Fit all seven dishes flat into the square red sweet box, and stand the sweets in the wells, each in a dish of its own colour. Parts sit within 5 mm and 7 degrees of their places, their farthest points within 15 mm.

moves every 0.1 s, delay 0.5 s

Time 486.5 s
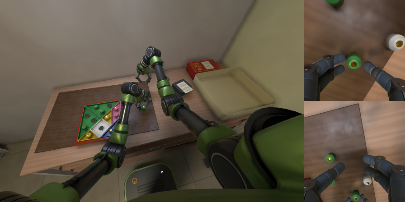C554 R488649406500600501600500507032t500475645i512524647m488524647e530618328 L488669360500600500588500547033t500525646i512475646m488475647e457646273

hold
Lt500494500i500504501m500506500
L500499499500499500500
L500499499500498500500t500494500i500505500m500506500
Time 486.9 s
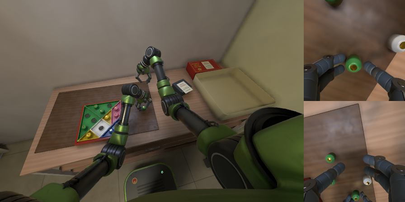C554 R488649406500600501600500507032t500475645i512524647m488524647e530618328 L489671360500600500588500547033t500525646i512475646m488475647e456646272

Lt500494500i500506500m500506500
L500499499500498500500t500499500i500506500m500501500
L500498499t500498499i500501499m500502499
L500490499t500494498i500503499m500505498
L498479499t500490497i500504498m500507498
L493463497500499500500t500492497
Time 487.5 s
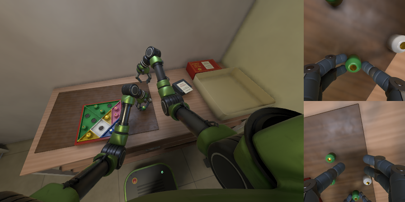C554 R488649406500600501600500507032t500475645i512524647m488524647e530618328 L489671360500600500588500548023t500520646i512479647m488480647e457647272

L483453494500497500500i500505498m500507498
L466459489500492500500i500506498
L448473483500488500500
L436488480500485500500t500492497m500508497
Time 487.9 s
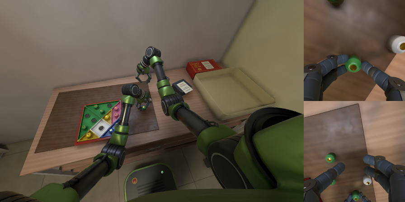C554 R488649406500600501600500507032t500475645i512524647m488524647e530618328 L489669360500600500587500549022t500519646i512481647m488481647e457646273

L430496478500484500500t500491497i500507498m500509497
L429500478500484500500
L429502477499484500500
L429503477499483500500
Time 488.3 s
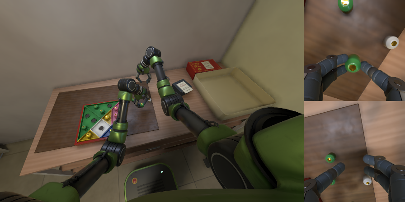C554 R488649406500600501600500507032t500475645i512524647m488524647e530618328 L484658359500600501586500552021t500518645i512481647m488481647e456645275

L428502477499483501500
L428502478500483501500
L428502478500483501500
L429502477500483501500
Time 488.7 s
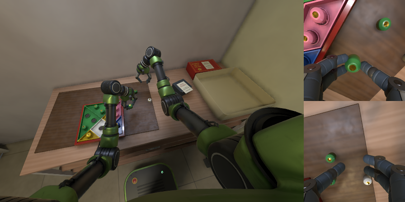C554 R488649406500600501600500507032t500475645i512524647m488524647e530618328 L464655353501600501576499565020t500518645i512481647m488481647e448649269

L429503477500483501500
L430502477500483501500
L433502479500483500500
L444501482500486500500
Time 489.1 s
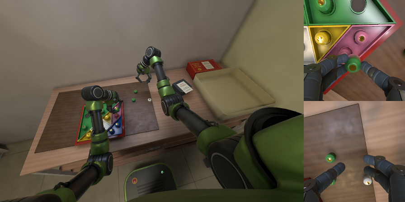C554 R488649406500600501600500507032t500475645i512524647m488524647e530618328 L441656346501600500563499578020t500518645i512481647m488481647e441651263

L458501486499489500500
L475500492
hold
L496499498500499501500
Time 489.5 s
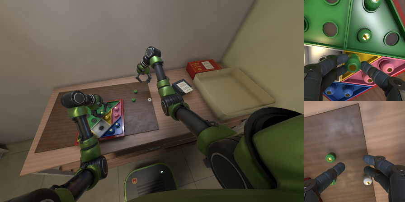C554 R488649406500600501600500507032t500475645i512524647m488524647e531618328 L419657339500600501547499588020t500518645i512481647m488481647e435653258

L500499499
hold
hold
hold
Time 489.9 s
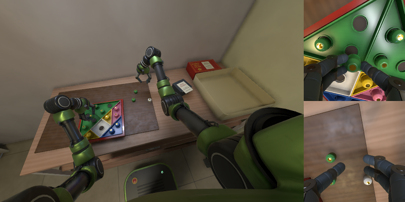C554 R488649406500600501600500507032t500475645i512524647m488524647e531618328 L404658334501600500535499594020t500518645i512481647m488481647e431653256

hold
hold
L502500500
hold
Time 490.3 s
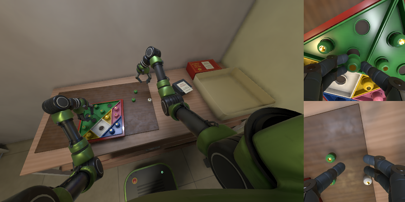C554 R488649406500600501600500507032t500475645i512524647m488524647e531618328 L402658334500600500534500594020t500518645i512481647m488481647e430653256

hold
L501499499
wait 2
L500504498
L500510498
L500515498
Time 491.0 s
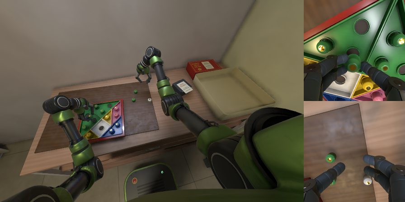C554 R488649406500600501600500507032t500475645i512524647m488524647e531618328 L403658334500600500534500594020t500518645i512481647m488481647e431653256

L500517498
L500516498
L501515498
L501513499
L501511499
hold
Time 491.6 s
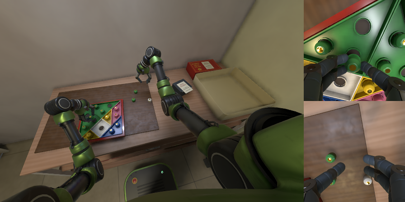C554 R488649406500600501600500507032t500475645i512524647m488524647e531618328 L403661334500600500534500594020t500518645i512481647m488481647e431653255

hold
hold
Lt500492498i500508497m500509497
hold
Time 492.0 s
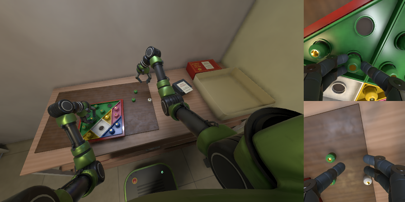C554 R488649406500600501600500507032t500475645i512524647m488524647e531618328 L403666334500600500534500594020t500518645i512481647m488481647e433654252

hold
R500499499500501500500 Lt500495499i500504499m500504499
L500499499500499500500t500499499i500499500m500499500
R500499499500502500500 L500499499500498500500t500501499i500498500m500498500
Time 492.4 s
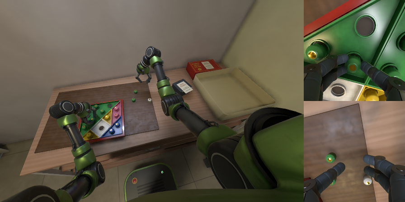C554 R488649406500600501600500507032t500475645i512524647m488524647e531618328 L403667334500600500534500594020t500518645i512481647m488481647e433655252

R501499499500502500500 Lt500502499i500497500m500497500
R501499499500502500500 L501499499500498500500t500504500i500496500m500496500
R500499497500502500500 L501498499t500505500i500495500m500496500
R496500492500503500500 L501493499i500497500
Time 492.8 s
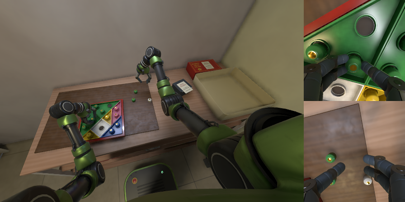C554 R488649406500600500600500506032t500475645i512524647m488524647e531618328 L403667334500600500534500594021t500519646i512481646m488481647e433655252

R489502484500503500500 L501485499
R479505471500505500500 L500471499
R469508459500507500500 L500459498
R463510451500509500500 L499455489500499500500
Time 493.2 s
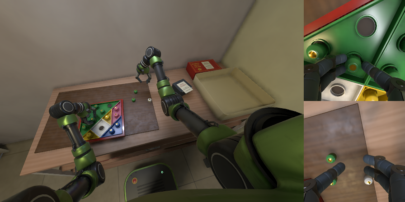C554 R488649406500600500600500504032t500475645i512524647m488524647e531619328 L403667334500600500532500595029t500523645i512477646m488477647e433655252

R460513448500509500500 L498459480500497500500
R462520449500509501500 L498471475500495500500
R466526454500508501500 L498483477500495500500
R476528466 L499493484
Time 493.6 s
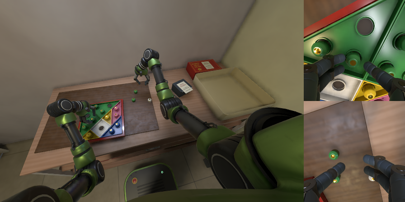C554 R484650401500600500600500500032t500475645i512524647m488524647e529622325 L403662334500600500532500595033t500525645i512475646m488475647e432654253

R486526480500503500500
R494518491
R498510496
hold
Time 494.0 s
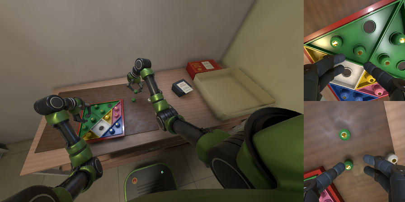C554 R472655386500600500600500490032t500475645i512524647m488524647e525632314 L402650329500600500529499596033t500525645i512475646m488475647e430652257

hold
hold
hold
hold
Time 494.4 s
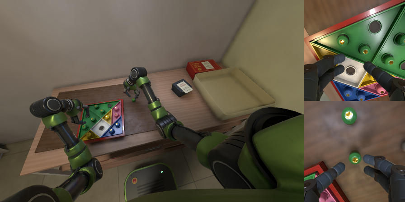C554 R467662379500600500599500487032t500475645i512524647m488524647e524637307 L402649326500600500527500596033t500525645i512475646m488475647e430653255

R501499500
R502499501
hold
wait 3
R501506498
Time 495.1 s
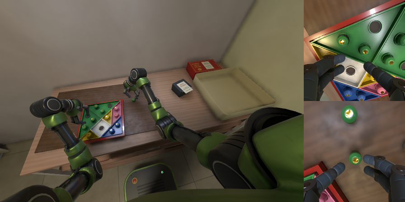C554 R466663379500600500599500487032t500475645i512524647m488524647e524638306 L402650326500600500527500596033t500525645i512475646m488475647e430653255

R501512498499501501500
R502517498
R502517499
R501515499500500500500
R501512499
R501508499 L501499499
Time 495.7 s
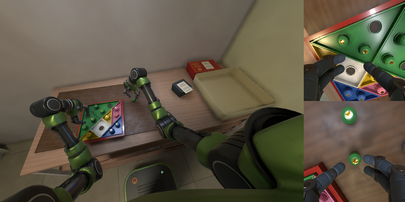C554 R467663379500600501599500487032t500475645i512524647m488524647e524638306 L402649326500600500527500596033t500525645i512475646m488475647e430653255

hold
hold
hold
hold
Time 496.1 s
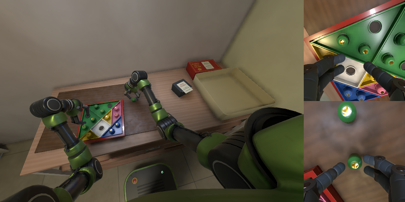C554 R467669379500600500599500486032t500475645i512524647m488524647e525639305 L402649326500600500527500596033t500525645i512475646m488475647e430653255

Rt500504500i500495500m500494500
R500499499500499500500
Rt500504500i500495500
R501499499500498500500t500504501i500495500m500494500
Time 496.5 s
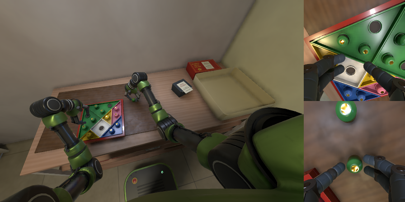C554 R467671379500600500599500486032t500475645i512524647m488524647e526639305 L402649326500600500527500596033t500525645i512475646m488475647e430653255

R501499499500498500500t500504500i500495500m500494500
R501497499t500499500i500498500m500499500
R501489499t500504498i500498498m500497498
R499477499t500507497i500496498m500495497
R492462497500499500500t500510496i500494497m500493497
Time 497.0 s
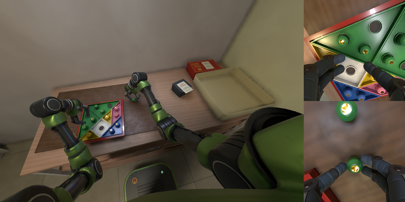C554 R467671379500600500599500487023t500479646i512519647m488519647e525639305 L402649326500600500527500596033t500525645i512475646m488475647e430653255

R481453493500498500500t500509497i500494498
R462461487500495500500
R445476482500493500500
R433491478500492500500
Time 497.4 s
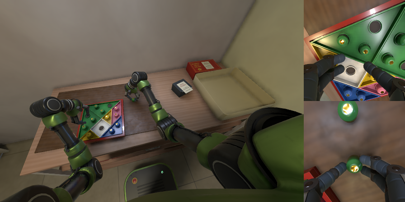C554 R467668379500600500599500488021t500479645i512518646m488518647e525639305 L402649326500600500527500596033t500525645i512475646m488475647e430653255

R428499477500491500500
R427503476500491501500
R430504477501491501500
R442503480501493501500
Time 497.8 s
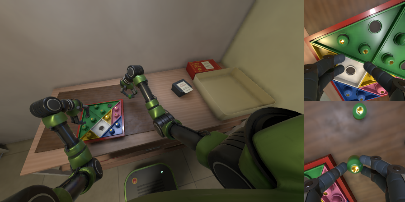C554 R460657377500600500600500491020t500480645i512517646m488517646e521635308 L402649326500600500527500596033t500525645i512475646m488475647e430653255

R456502484501495501500
R474501490500497501500
hold
hold
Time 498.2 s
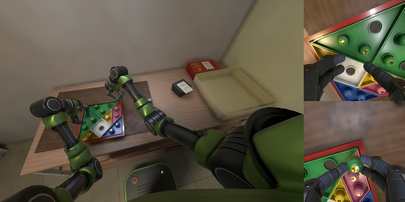C554 R437657370501600499600499501020t500480645i512517646m488517646e510628308 L402649326500600500527500596033t500525645i512475646m488475647e430653255

R500499499
hold
hold
R501504499
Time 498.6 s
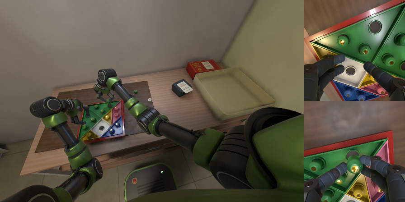C554 R423658366500600500600500507020t500480645i512517646m488517646e501622307 L402649326500600500527500596033t500525645i512475646m488475647e430653255

R501510498
R502516498
R502518498
R502517498
R501515499
R501512499
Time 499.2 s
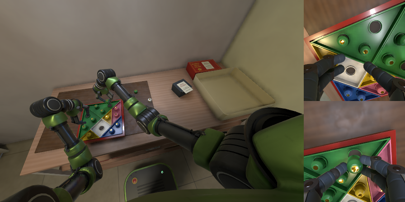C554 R423658365500600500600500507020t500480645i512517646m488517646e501622307 L402649326500600500527500596033t500525645i512475646m488475647e430653255

R501510499
hold
hold
hold
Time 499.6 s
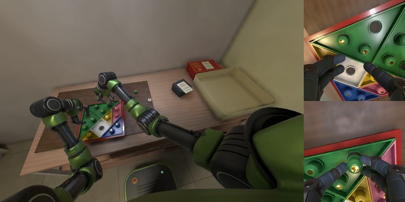C554 R423664365500600499600500507020t500480645i512517646m488517646e502623306 L402649326500600500527500596033t500525645i512475646m488475647e430653255

hold
Rt500506499i500495499m500495499
R501499499500501500500t500502500i500498500m500498500 L501499499500501500500
R501499499500502500500t500499500i500501500m500501500
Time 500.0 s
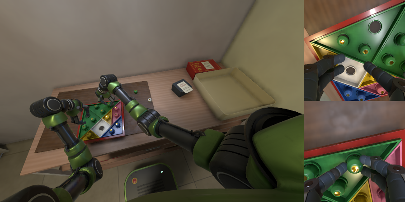C554 R423667365500600500600500507020t500480645i512517646m488517646e502624306 L402649326500600500527500596033t500525645i512475646m488475647e430653255

Rt500498500i500502500m500502500 L501499499500502501500
R501499499500502500500t500497499i500503499m500503499 L501499500500502501500
R501498499t500497500i500503500m500503500 L502499500500502500500
R501489500i500504500m500503500 L506499504500502500500
R504479500m500504500 L511500510500502500500
R515467502501502500500i500503500 L519500520500504500500
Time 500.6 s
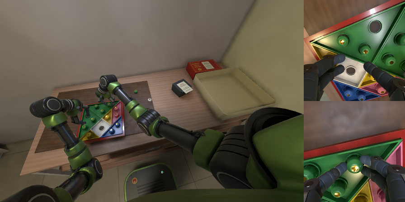C554 R423667365500600500600500506022t500479645i512518647m488518647e502624306 L402649326500600500527500596033t500525645i512475646m488475647e430653255

R529461504500504500500 L527501529500505500500
R547468507500507500500t500499500 L534501536500506500500
R561480510500509500500 L539502540500507500500
R571491511500510500500 L540502542501507500500
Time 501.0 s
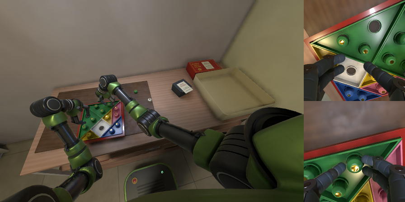C554 R423667365500600499600500504028t500476645i512521646m488521647e502624306 L402650326500600500529500596033t500525645i512475646m488475647e430653256

R574496512500510500500 L541502542501507500500
R575498512500510499500 L541502543501507500500
R575499512500510499500 L541502543501507500500
R575500512500511499500 L540502543501508500500
